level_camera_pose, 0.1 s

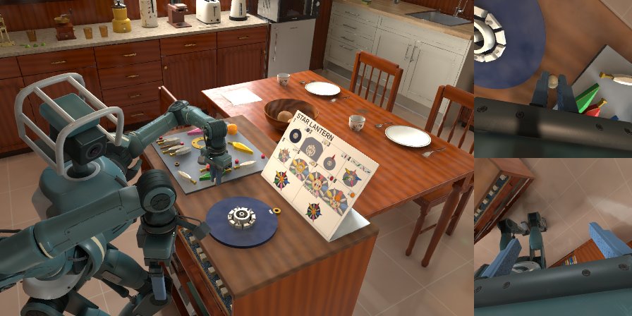R -133 632 530, 0 100 0, -1 0 -100, 110. L -55 817 1092, -1 100 1, -74 -1 68, 14. Base. Camera 911, 1 55 83, 100 -2 0
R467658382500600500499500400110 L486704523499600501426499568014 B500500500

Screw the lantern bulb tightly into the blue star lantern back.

L494704513500600500410500544000
